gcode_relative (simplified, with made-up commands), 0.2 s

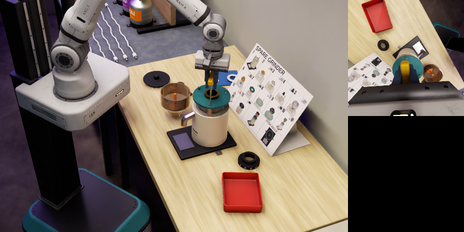R 512 208 304, 0 0 -100, -92 -39 0, 16. Base. Camera 1201 -1017 1343, -43 63 -64, 82 57 0

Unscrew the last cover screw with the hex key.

G91 G1 X-1.2 Y-0.8 Z-0.4 A-0.1 B0.0 C-23.8 S0.0
